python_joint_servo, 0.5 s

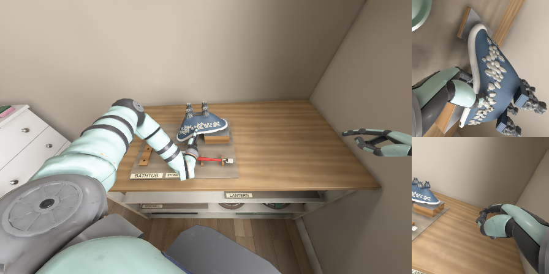R joints 72 94 -64 125 -96 30 -145, 472 -193 273, 1 52 -85, 94 28 18, 0, tips 28 65 79, 24 92 102, 5 34 54. L joints 77 54 -127 109 20 -124 -4, 513 311 110, 83 7 56, -52 -31 80, 2, tips 13 -39 102, 17 -53 104, 4 -55 105. Torso joints 239. Base. Head 27 42. Camera 135 38 581, 57 34 -75, 45 -89 -6
right.servo_j([1.263, 1.639, -1.123, 2.181, -1.671, 0.531, -2.524])
right.gripper.move(0.000)
right.move_thumb(0.028, 0.065, 0.079)
right.move_index(0.024, 0.092, 0.102)
right.move_middle(0.005, 0.034, 0.054)
left.servo_j([1.345, 0.937, -2.222, 1.905, 0.341, -2.169, -0.068])
left.gripper.move(0.002)
left.move_thumb(0.013, -0.039, 0.102)
left.move_index(0.017, -0.053, 0.104)
left.move_middle(0.004, -0.055, 0.105)
torso.move(0.239)
base.move(0.000, 0.000, 0.000)
head.move(0.472, 0.734)

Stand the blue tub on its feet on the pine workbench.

right.servo_j([1.262, 1.644, -1.122, 2.184, -1.669, 0.529, -2.524])
right.move_index(0.024, 0.091, 0.102)
right.move_middle(0.005, 0.033, 0.054)
left.servo_j([1.506, 1.094, -2.206, 2.077, 0.331, -2.072, -0.218])
left.gripper.move(0.000)
left.move_thumb(0.016, -0.063, 0.088)
left.move_index(0.017, -0.038, 0.098)
left.move_middle(0.004, -0.044, 0.101)
head.move(0.470, 0.734)
